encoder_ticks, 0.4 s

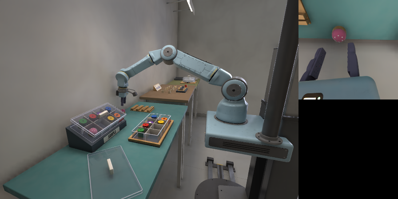R joints 9 59 25 65 -42 65 -16, 736 35 80, 10 3 -99, -27 96 0, 49. Torso joints 504. Camera 193 870 375, 36 -89 -27, -93 -37 -3
2153,2718,2334,2785,1571,2783,1864,49,504

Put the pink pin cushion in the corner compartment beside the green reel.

2150,2739,2331,2771,1569,2771,1852,49,504
